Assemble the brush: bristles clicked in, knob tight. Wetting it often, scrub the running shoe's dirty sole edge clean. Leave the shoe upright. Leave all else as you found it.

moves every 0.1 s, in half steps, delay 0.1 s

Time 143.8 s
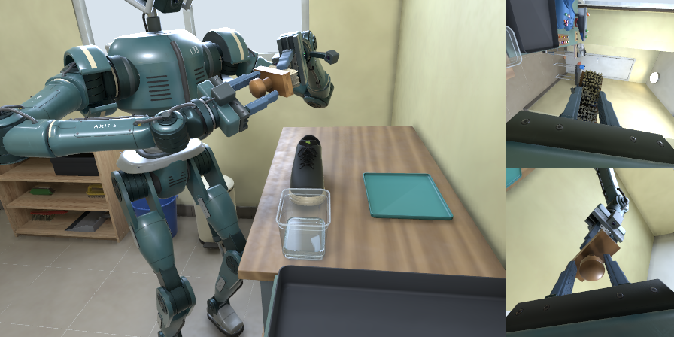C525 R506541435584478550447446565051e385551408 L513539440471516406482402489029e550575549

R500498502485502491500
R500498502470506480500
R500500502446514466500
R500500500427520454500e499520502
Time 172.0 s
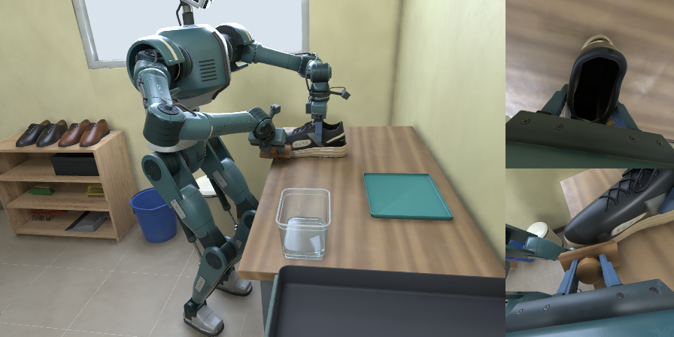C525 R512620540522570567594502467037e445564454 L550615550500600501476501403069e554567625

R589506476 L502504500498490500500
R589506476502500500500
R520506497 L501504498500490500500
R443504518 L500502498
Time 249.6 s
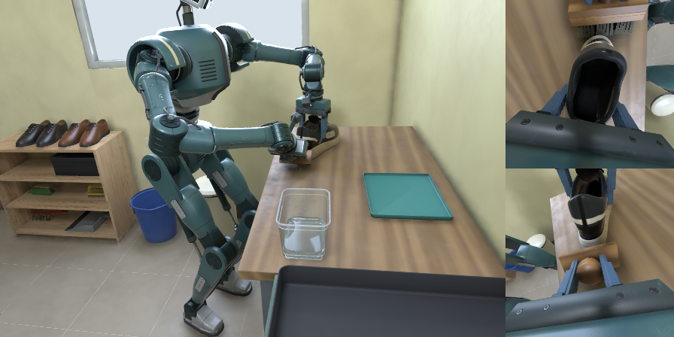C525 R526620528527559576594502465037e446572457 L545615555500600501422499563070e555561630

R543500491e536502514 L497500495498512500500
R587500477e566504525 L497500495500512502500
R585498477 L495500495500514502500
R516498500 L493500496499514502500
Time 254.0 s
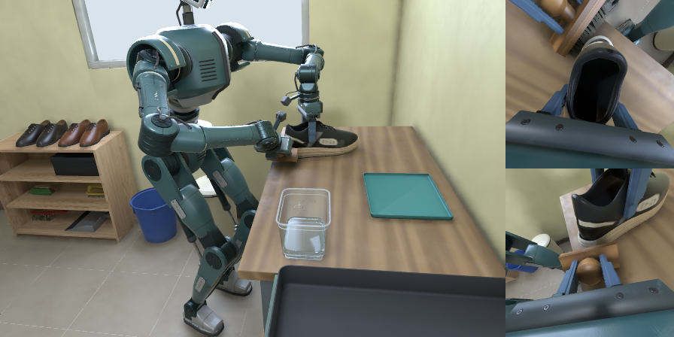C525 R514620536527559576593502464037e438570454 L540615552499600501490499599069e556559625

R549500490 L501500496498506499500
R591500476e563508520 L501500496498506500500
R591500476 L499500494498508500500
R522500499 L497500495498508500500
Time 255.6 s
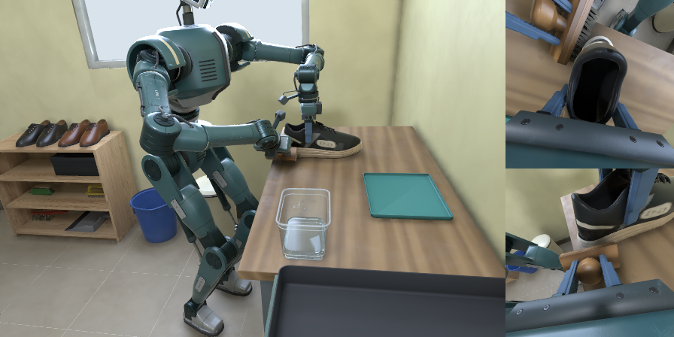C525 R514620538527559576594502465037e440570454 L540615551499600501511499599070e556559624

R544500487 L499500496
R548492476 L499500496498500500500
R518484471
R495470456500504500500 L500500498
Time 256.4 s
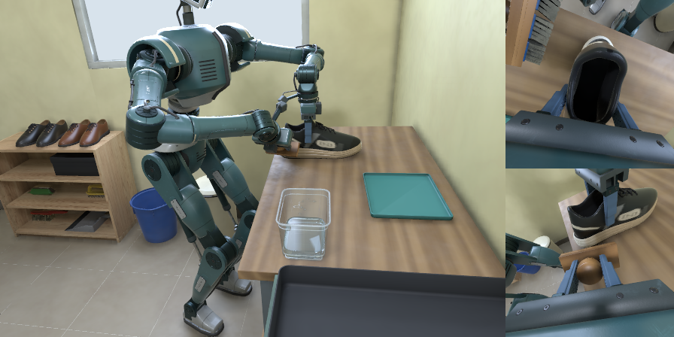C525 R518606520531561573590505457037e433562451 L540615550499600500511500599070e556559624

R507420428493528512500 L502500501500492500500
R509422428493528512500 L503500503500484498500
R509428426493528512500 L503500505501476498500
R509442421493530512500 L504500507502468500500
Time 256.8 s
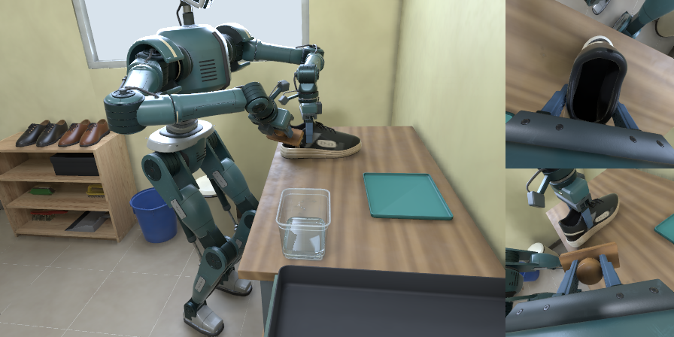C525 R519591507538567563580510441037e427554449 L540615550499600500503500600070e556559625

R509458418493532512500e479464497 L506500507500464500500
R508474416491532515500 L506500509500464500500
R508484414491534515500 L506500509502464500500
R507492410491534515500 L506500509502464500500
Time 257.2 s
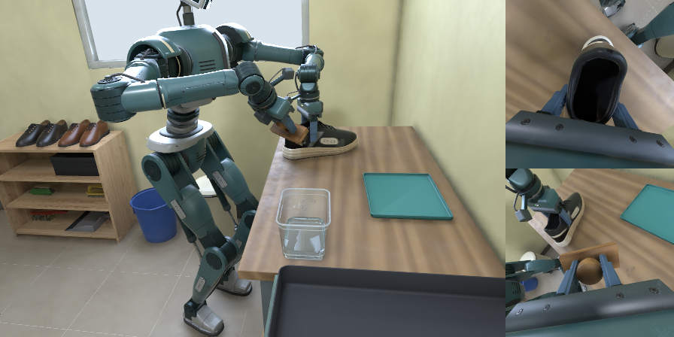C525 R520583489544575549563513423037e423546448 L541615552499600500477500597070e556560627

R506494408491534515500 L508500506502464500500
R507500410491534515500 L508500506502466500500
R505504412489534513500 L508500506500468500500
R505506410489534513500 L506500507500476500500
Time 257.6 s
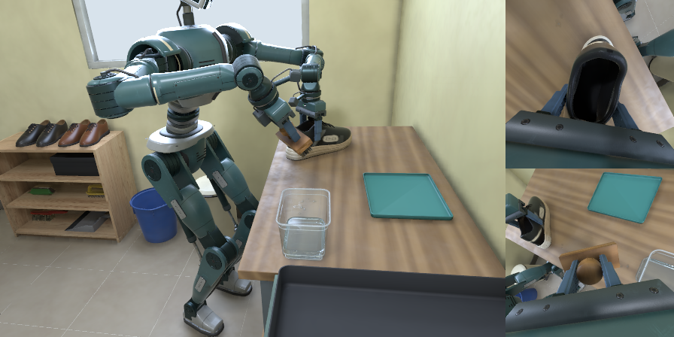C525 R521582469546582533540514409037e421544448 L543615553499600500452500588070e555561628

R505508410491534515500 L503500503502484500500
R505508410491536515500 L500500502
R505510412489534515500
R503510411489534513500
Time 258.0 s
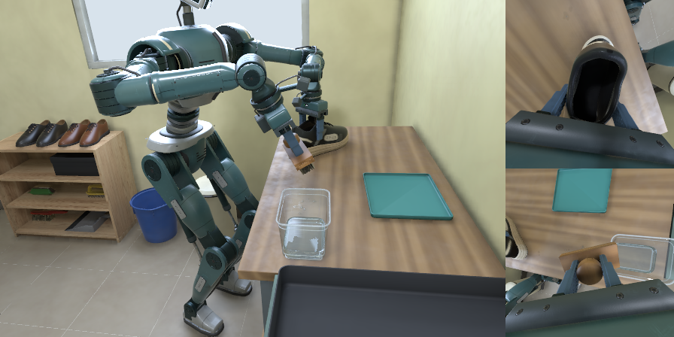C525 R522584447542590513510510401037e424543448 L543615554500600500444500583070e555561629

R503512411491534513500
R501512413491534513500e527490502
R502510423491530513500e532486503
R502506442492522510500
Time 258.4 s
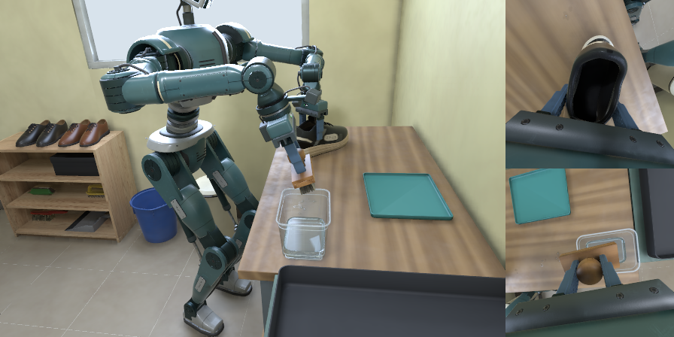C525 R522587429535594498485504401037e430541448 L543615554499600500444500583070e555560629

R501504461495516505500 L500500500
R502500481
hold
R500500500
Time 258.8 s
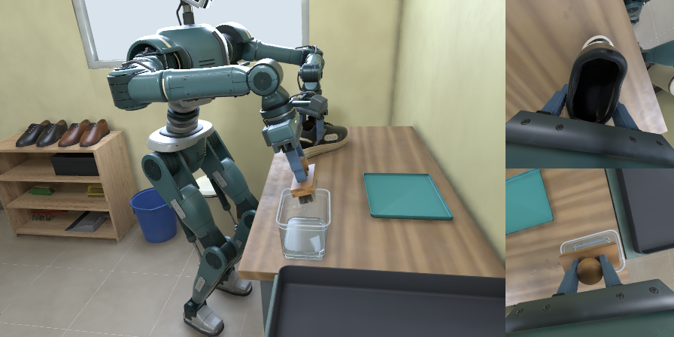C525 R522588424532595494478501402037e433541448 L543615554499600500444499583070e555561629

hold
R500500500500500502500
hold
R500506500
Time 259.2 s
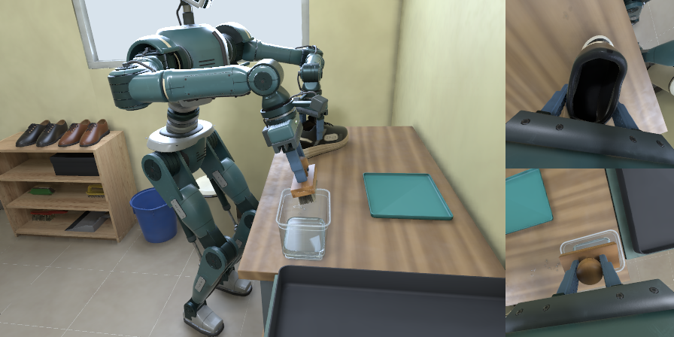C525 R522588424531595494478501402037e433541449 L543615554499600500444499583070e555560629

R498522500
R498548500
R500574500
R500590500
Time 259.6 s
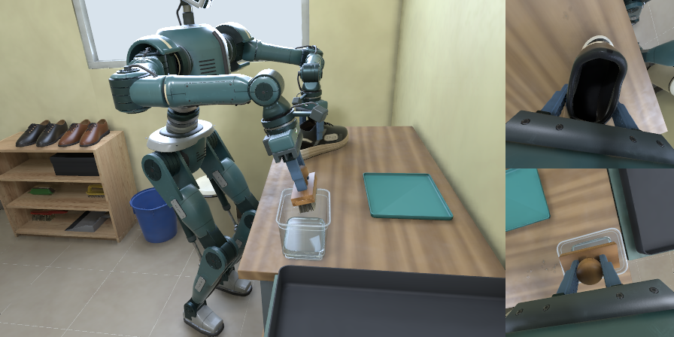C525 R522597424531595494478501402037e433544448 L543615554499600500444499583070e555561629

R500596500500500502500
R500586502
R500568502
R500542500
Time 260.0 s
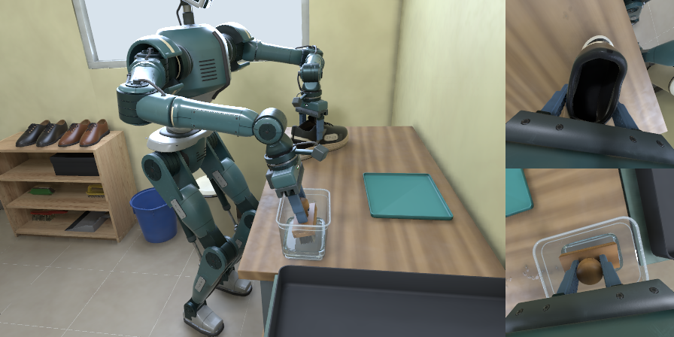C525 R522614424530595494478501402037e435549449 L543615554499600500444499583070e555560629

R500520500
R500498500
R500484500
R500468498
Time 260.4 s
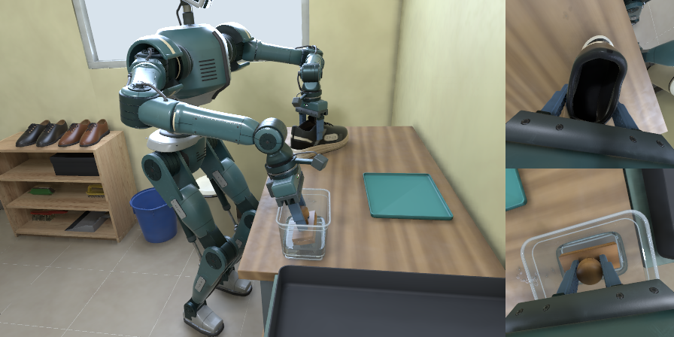C525 R522617424530595494478501402037e435551449 L543615554499600500444499583070e555560629

R500460500
R500462500
R500464500
R500466500
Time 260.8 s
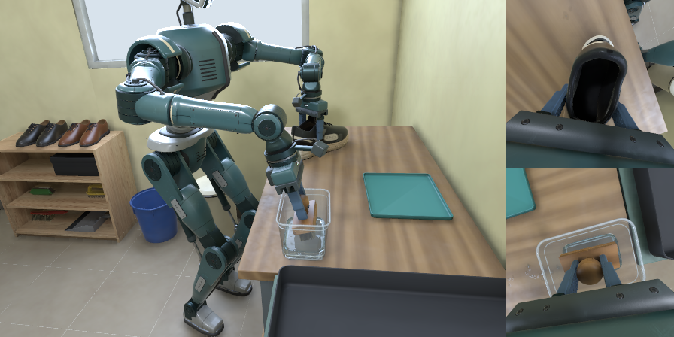C525 R522609424530595494478501402037e434548449 L543615554499600500444499583070e555561629

R500466500
R500466500500500498500
R500464500
R500458500
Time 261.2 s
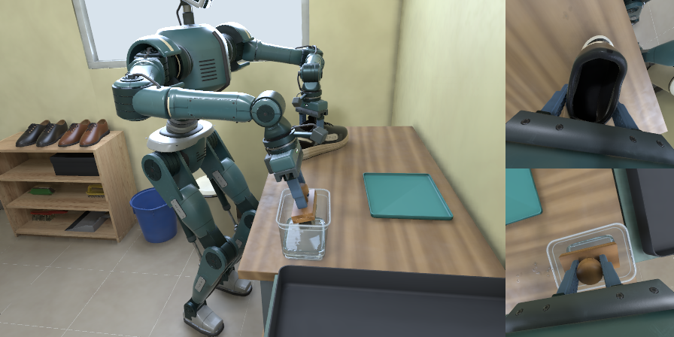C525 R522601424531595494478501402037e433546448 L543615554499600500444499583070e555561629

R500452500e500478498
R500452502e496480501
R499454506501498498500e494484499
R500460518503490495500e487490499
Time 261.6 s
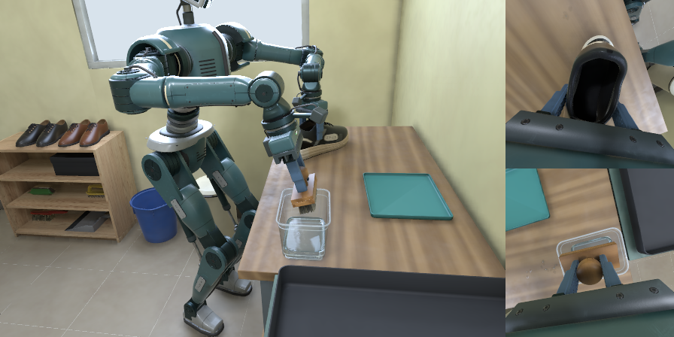C525 R522591424532595495479501402037e433542448 L543615554499600500444499583070e555560629

R501466537504482493500e481492498 Le502498500
R502478557506476490500
R501484570509470485500
R502486574511466485500
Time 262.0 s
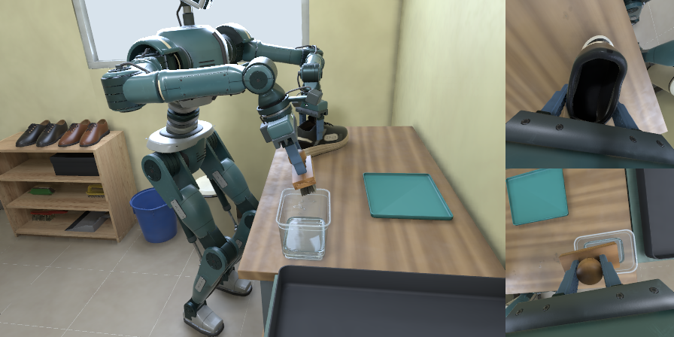C525 R522586435539592504496506400037e428542448 L543615554499600500444499583070e556560629

R500488576511464485500
R501490578511464485500
R498490577511466485500
R498490577511466485500
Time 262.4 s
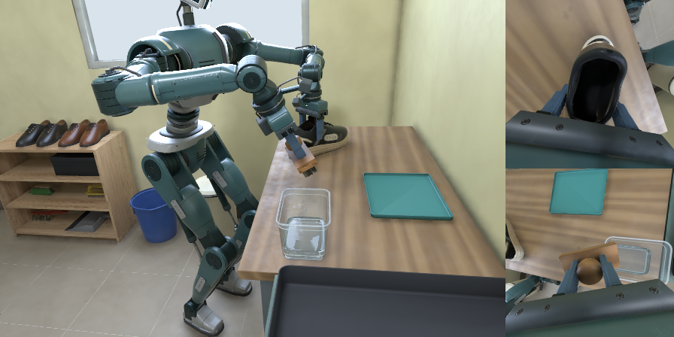C525 R523584450545587520520512403037e424543448 L543615554500600500444499583070e556560629

R499490579511466485500
R499494579511466485500
R498498577508466484500
R496504577509466485500
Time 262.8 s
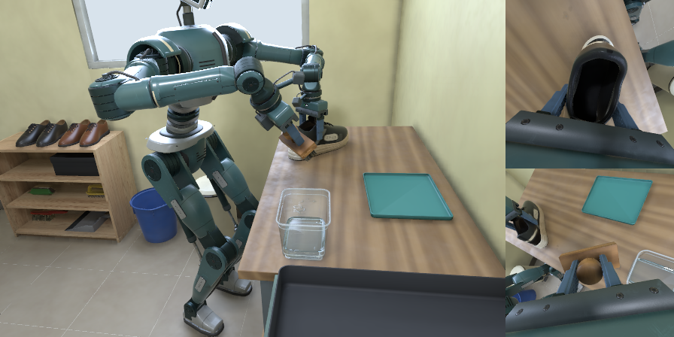C525 R523582467548580537545514412037e422545448 L543615554500600500444499583070e556560629

R496506577511466485500e506510501
R496512577511464485500e506512501
R496518575511466485500e513516501
R495532571509468485500e517522502
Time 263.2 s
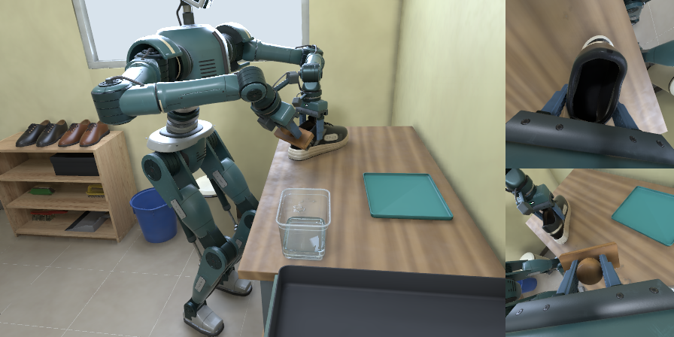C525 R522584483544571555568513428037e423548448 L543615554500600500444499583070e555560629

R494552569509468485500e515528502
R494570567509470485500
R493580565509470487500
R495584563509472487500
